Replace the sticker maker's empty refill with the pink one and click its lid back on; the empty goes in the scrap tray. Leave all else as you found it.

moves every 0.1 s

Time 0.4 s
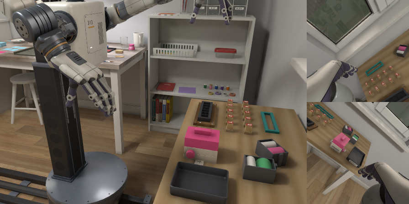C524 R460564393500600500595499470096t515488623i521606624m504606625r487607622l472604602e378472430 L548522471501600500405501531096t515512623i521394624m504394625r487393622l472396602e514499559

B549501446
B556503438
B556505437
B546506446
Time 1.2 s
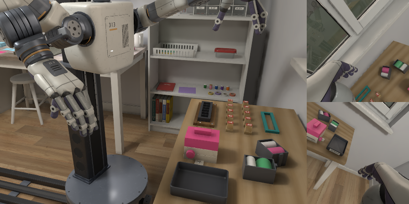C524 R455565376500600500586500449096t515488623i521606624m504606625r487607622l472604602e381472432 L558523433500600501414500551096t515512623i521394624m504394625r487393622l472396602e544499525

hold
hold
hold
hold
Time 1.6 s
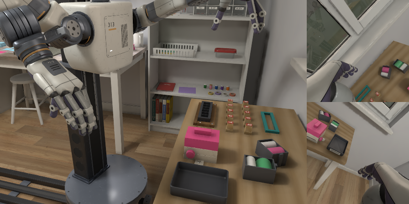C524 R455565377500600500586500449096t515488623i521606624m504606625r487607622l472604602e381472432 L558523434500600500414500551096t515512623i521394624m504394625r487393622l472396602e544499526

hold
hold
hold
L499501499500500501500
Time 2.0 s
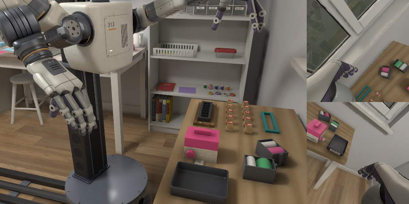C524 R455565377500600500586500449096t515488623i521606624m504606625r487607622l472604602e381472432 L558523434500600500414500551096t515512623i521394624m504394625r487393622l472396602e544499526

L497503498499501502500
L494506496498501505500e501501501
L491508494497501507500e501501501
L488510492496501510500e501502501
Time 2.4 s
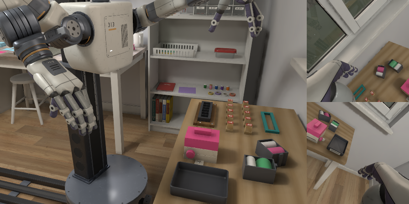C524 R455565377500600500586500449096t515488623i521606624m504606625r487607622l472604602e381472432 L555525432494600498414496552096t515512623i521394624m504394625r487393622l472396602e544499526

L483511490495502512500e503505502
L480513489494502515500e504505502
L476513488493501518500e504504502
L474513487492500521500e504505502
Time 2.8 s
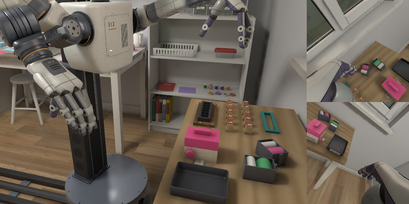C524 R455565376500600500586500449096t515488623i521606624m504606625r487607622l472604602e381472432 L546530427474596490418483554096t515512623i521394624m504394625r487393622l472396602e545501526

L470512486491500524500e504505501
L468510485491499526500e504507503
L466507485491497529500e505507503
L465503486491495532500e506508503
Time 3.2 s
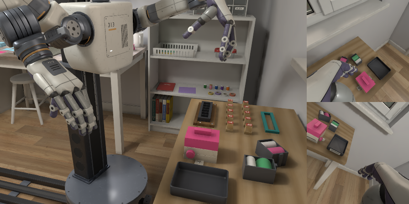C524 R455565376500600500586500449096t515488623i521606624m504606625r487607622l472604602e381472432 L533533421443580479426462556096t515512623i521394624m504394625r487393622l472396602e547503527

L466499486491494534500e506508503
L468494485492492537500e505508503
L471490484493490540500e505509503
L477485484494487542500e506510503
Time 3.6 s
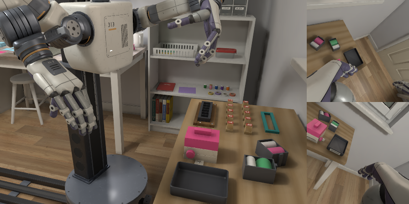C524 R455565377500600500586500449096t515488623i521606624m504606625r487607622l472604602e381472432 L521529416419548467442439554096t515512623i521394624m504394625r487393622l472396602e548506528

L484482484495485544500e507512505
L492479483497482546500e507512504
L499479482499481549500e506512503
L504478480501480551500e504511501
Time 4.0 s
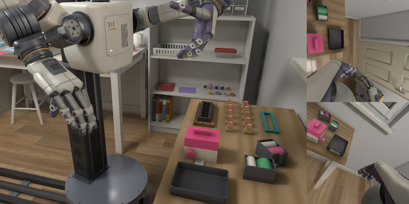C524 R455565377500600500586500449096t515488623i521606624m504606625r487607622l472604602e381472432 L517519408417489445480414547096t515512623i521394624m504394625r487393622l472396602e551510529

L509480478504479554500e503514499
L511482476508479558500e501515496
L512488476511480561500e500517492
L513495475514481564500e497515489
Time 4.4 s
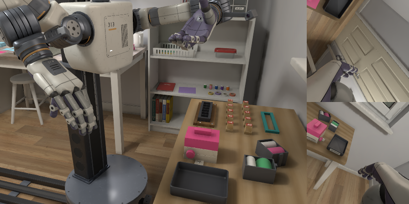C524 R455565377500600500586500449096t515488623i521606624m504606625r487607622l472604602e381472432 L522512399454452426528413540096t515512623i521394624m504394625r487393622l472396602e551516528

L514504476516483565500e496516489
L513514477518484565500e495516489
L511523479520485565500e494516487
L504529482521487563500
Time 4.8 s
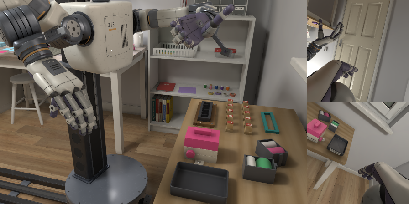C524 R455565377500600500586500449096t515488623i521606624m504606625r487607622l472604602e381472432 L530517389520463409584459536096t515512623i521394624m504394625r487393622l472396602e549521524

L496532484522489561500
L487533487522491558500
L481534489523492556500
L481536492523491553500e490511487
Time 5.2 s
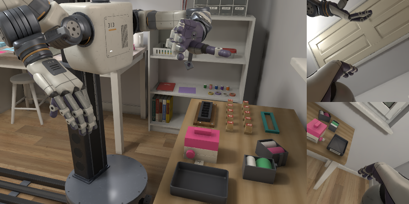C524 R455565377500600500586500449096t515488623i521606624m504606625r487607622l472604602e381472432 L527530385540508409591509541096t515512623i521394624m504394625r487393622l472396602e546525518

L487537495525489549500e490512487
L501541500528486543500e492512490
L515542506530483536500
L526541513530482529500
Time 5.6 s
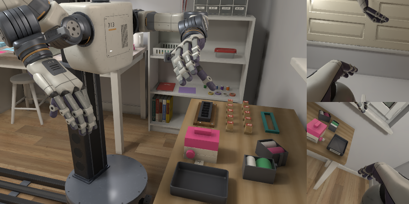C524 R455565376500600500586500449096t515488623i521606624m504606625r487607622l472604602e381472432 L527549386535565432564537568096t515512623i521394624m504394625r487393622l472396602e543529514

L529538518529483523500
L528532522527486519500
L523527523525488517500
L518522524523490516500e498496500
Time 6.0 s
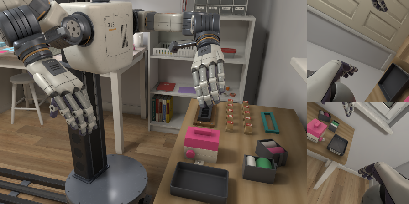C524 R455565377500600500586500449096t515488623i521606624m504606625r487607622l472604602e381472432 L536562395524591465541523588096t515512623i521394624m504394625r487393622l472396602e542529513

L513518524520491515500e499495498
L509514523518493513500e499495500
L505510521515495512500e500498500
L503507518513496511500e499498500
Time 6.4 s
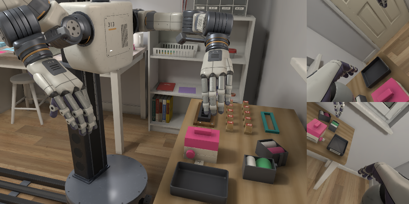C524 R455565376500600500586500449096t515488623i521606624m504606625r487607622l472604602e381472432 L539567404510599488531508595096t515512623i521394624m504394625r487393622l472396602e542528513

L501505515511497509500
L501505512509498507500
L499502508506499505500
L500501506504499504500
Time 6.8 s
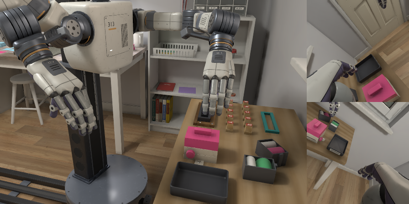C524 R455565377500600500586500449096t515488623i521606624m504606625r487607622l472604602e381472432 L539569409501600499528501596096t515512623i521394624m504394625r487393622l472396602e541528513

hold
L500500501
hold
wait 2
L498508498t500496501i500505501m500505500r500505500l500503502
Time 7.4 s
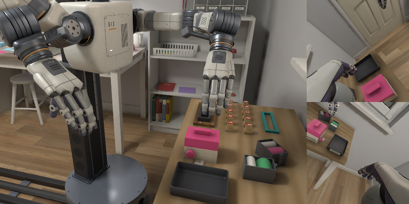C524 R455565377500600500586500449096t515488623i521606624m504606625r487607622l472604602e381472432 L538569409500600500528500596096t515512623i521394624m504394625r487393622l472396602e541528513

L496518496
L494532493t500496501i500507501m500505500r500505500l500503502
L493540492t500495500i500504500m500505500r500505500l500504502
L494543493t500491502i500504501m500502500e493522495
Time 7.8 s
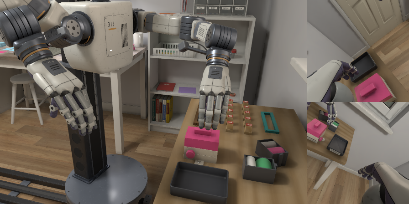C524 R455565376500600500586500449096t515488623i521606624m504606625r487607622l472604602e381472432 L536581407500600500528500596088t515505624i521403626m504401625r488401622l472401605e539533511

L496540496t500497500i500500499m500502500e495519496
L498533498t500492501i500504500m500503500e497514500
L500525500t500499499i500502500m500505500r500505500l500501500e499512501
L500514500t500498499i500505500m500505500
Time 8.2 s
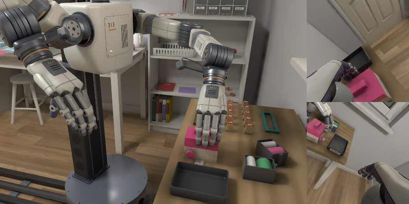C524 R455565377500600500586500449096t515488623i521606624m504606625r487607622l472604602e381472432 L535592406500600500528500596078t515499625i521406626m504405625r488405622l472403606e538539510

L500507500t500499499i500504500m500505500r500505500l500501500
Lt500496500i500504500m500505500r500505500l501510504
Lt500495500i500504500m500505500r500505500l501515504
Lt500495500i500504500m500505500r500505500
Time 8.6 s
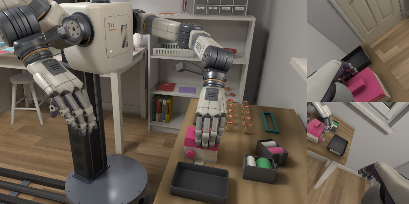C524 R455565376500600500586500449096t515488623i521606624m504606625r487607622l472604602e381472432 L535593406500600500528500596069t515495624i521411626m504411625r488411622l473415609e538540510

Lt500496500i500499500m500501500r500505500
Lt500496500m500499500r499500500l500498500
Lt499500500r500499500
Lt500489500i500507500m500504500r500502500l500499500
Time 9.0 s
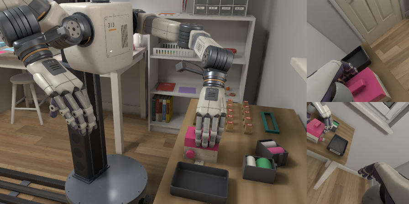C524 R455565377500600500586500449096t515488623i521606624m504606625r487607622l472604602e381472432 L535593406500600500528500596067t515492624i521410626m504410625r487411622l473414609e538540510

Lt501477498i500514500m500508500
Lt502468495i500518499m500511499r500505500
Ll500501500
Lt502468494i499518499m500511499r500505500
Rt500511501i500489501m500488500r500488500l500491504 L500498500l500502500
L500495500499500500500
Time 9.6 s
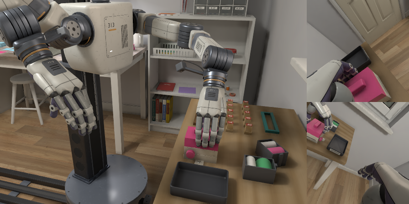C524 R455565376500600500586500449096t515491624i521602625m504603625r488603622l472602604e381472432 L535593406500600500528500596062t515489625i521413626m504412626r487412622l473415609e538540510

Rt500513501i500487500m500488500r500489500l500494503 L500492500
Rt500503500i500499500m500499500r500495500l500496502 L500490500
Rt500514501i500494501m500496500r500494500l501494503 L500485501
Rt500504500i500495500m500495500 L500476501
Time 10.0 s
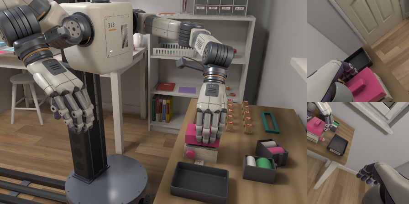C524 R455565377500600500586500449077t515501625i521593626m504594625r488592622l472594607e381472432 L535590406500600499528501596062t516489625i520412626m504413626r487413622l473416609e539539510

Rt500503500i500497500m500495500r500497500 L503472511
Rt500497499i500502499m500499500 L508475527
Rt500511500i500496500m500497500r500499500 L513484544t500469493m501510498r501504500l500501500
Rt500499500i500501500m500499500 L516490553e540489552
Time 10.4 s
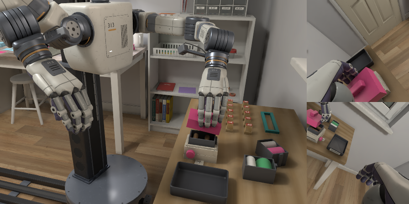C524 R454565376500600500586500449065t515508625i521588625m504589625r488588622l473590609e381473432 L538581414500600499528501596061t516489625i520412626m504412626r487414622l473417609e547534519

Rt500498500i500499500m500499500 L515493557e536491555
L515494557e531494555
L514495555e525499553
L514495553e520498552
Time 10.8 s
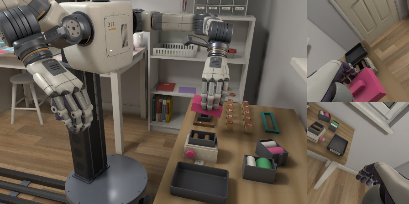C524 R455565376500600500586500449066t515507625i521587625m504588625r488588622l473590609e381472432 L544578435500600499528501596062t516489624i521412626m504412625r488414622l473417609e559532540

L512496545e514497543
L509497533
L506499520
L503499509
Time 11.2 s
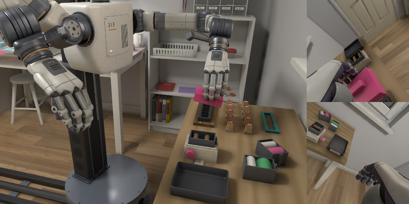C524 R455565377500600500586500449066t515507625i521587625m504588625r488588622l473590609e381472432 L547577449500600499528501596062t515489624i521412626m504412625r488414622l473417609e563531553

L501500503501500500500
hold
hold
hold
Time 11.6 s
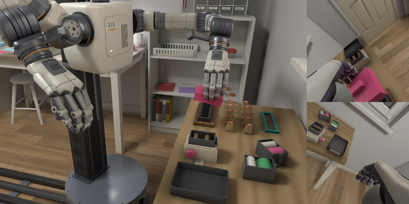C524 R455565377500600500586500449066t515507625i521587625m504588625r488588622l473590609e381472432 L548577450500600500528500596062t515489624i521412626m504412625r488414622l473417609e564531554

hold
R500501499500499500500
R501502498501497499500
R502504497501496499500
R503505496502494499500
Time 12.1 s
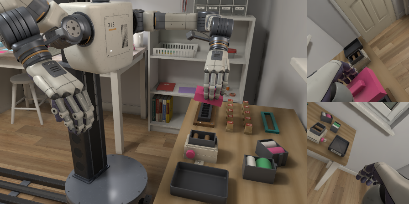C524 R455566376501600501588500453066t515507625i521587625m504588625r488588622l473590609e379475430 L548577450500600500528500596062t515489624i521412626m504412625r488414622l473417609e563531554

R503507495502493499500e487523485
R505508495502491498500e483531482
R506510495502489497500e483536480
R509512495502487497500e487539478
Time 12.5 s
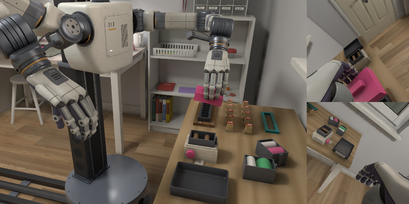C524 R457569374503600504593498464066t515507625i521587625m504588625r488588622l473590609e374485424 L548577450500600500528500596062t515489624i521412626m504412625r488414622l473417609e563531554

R512514495502486497500e490543476
R516515495502484497500e494548474 Lt499469494i501518499m500511498r500504500l500501500
R519516496502482497500e498551473
R523517497501481497500e504554472
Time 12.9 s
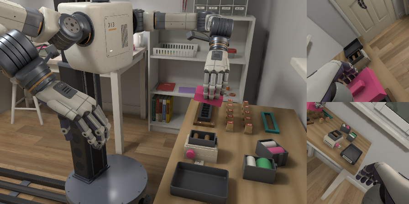C524 R463575373506600508599495484066t515507625i521587625m504588625r488588622l473590609e371502415 L548577450500600500528500596062t514489624i522413626m504412625r488414622l473418609e563531554

R527517499500479497500e511556471
R532517501500478496500e519556471
R537515503499476496500e527555471
R542513505499475496500e535553473 Lt502469494l500499500
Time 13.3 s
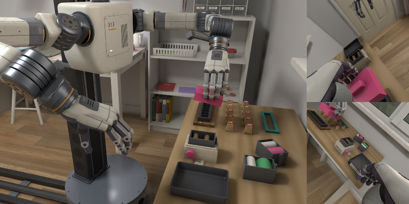C524 R475581373508599509599491513066t515507625i521587625m504588625r488588622l473590609e377523404 L548577450500600500528500596062t514489624i522413626m504412625r488414622l473418609e563531554

R546510509498474497500e543550474
R549508512497474497500e549544477
R551504515496473497500e553537481
R552500518496473497500 L500500500
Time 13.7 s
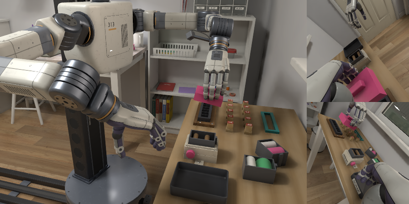C524 R491583376509599509590488542066t515507625i521587625m504588625r488588622l473590609e394540395 L548577449500600500528500596062t515489624i522413626m504412625r488414622l473417609e563531554

R552496521496473498500
R550494523496475499500
R548492526496475500500
R545490528497477500500
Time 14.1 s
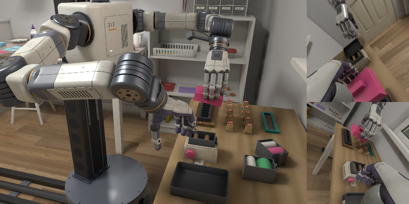C524 R512581386507600507567490573066t515507625i521587625m504588625r488588622l473590609e418548392 L548577449500600500528500596062t515489624i522413626m504412625r488414622l473417609e563531554

R542488529497478501500
R538487528497480502500
R534487528497481502500 Lt503469494i499518498l500501500
R529487527497483502500
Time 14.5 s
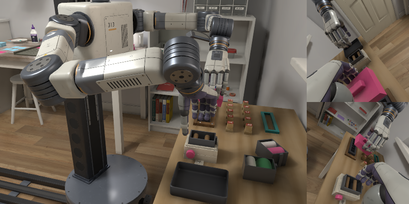C524 R526576396504600505546494588066t515507625i521587625m504588625r488588622l473590609e439548393 L548577449500600500528500596062t515489624i521413625m504412625r488414622l473418609e563531554

R524488525497485502500
R520489521497488502500
R516490518497490502500
R513491514498492501500
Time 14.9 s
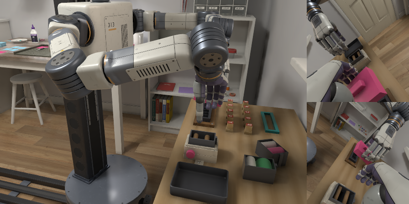C524 R533573403501600501533498594066t515507625i521587625m504588625r488588622l473590609e452545396 L548577449500600500528500596062t516489624i521413625m504413625r488414622l473418609e563531554

R509494510498494501500
R505496506
hold
R500499501500499500500
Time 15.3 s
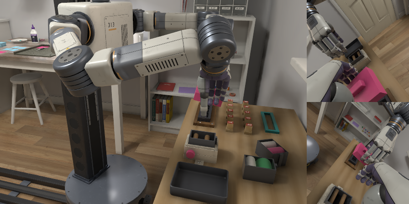C524 R535571406500600500528500596066t515507625i521587625m504588625r488588622l473590609e456544397 L548577449500600500528500596062t516489624i521413625m504413625r488414622l473418609e563531554

hold
hold
hold
R500507500 Lt500469494i500518499l500499500
R500514500
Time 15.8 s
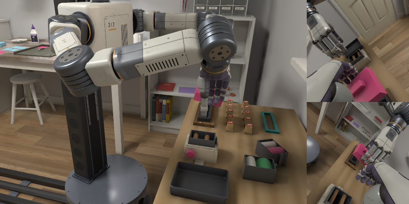C524 R535571406500600500527500596066t515507625i521587625m504588625r488588622l473590609e457544397 L548577450500600500528500596062t516489624i521413625m504413625r488414622l473418609e563531554

R500524500
R500528500
R500527500
R500520500
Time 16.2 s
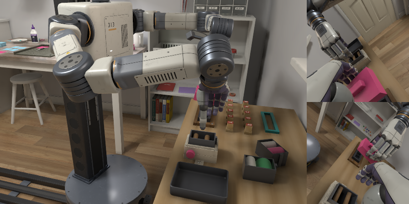C524 R535581406500600500527500596066t515507625i521587625m504588625r488588622l473590609e455548398 L548577449500600500528500596062t516489624i521413625m504413625r488414622l473417609e563531554

R500511500
R500504500500501500500
hold
hold
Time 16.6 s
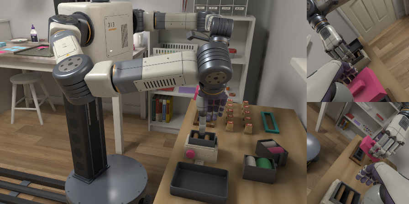C524 R535583406500600500528500596066t515507625i521587625m504588625r488588622l473590609e455549398 L548577449500600500528500596062t516489624i521413625m504413625r488414622l473417609e563531554

hold
R500506501
R499512501
R499520501501499500500
R499523500
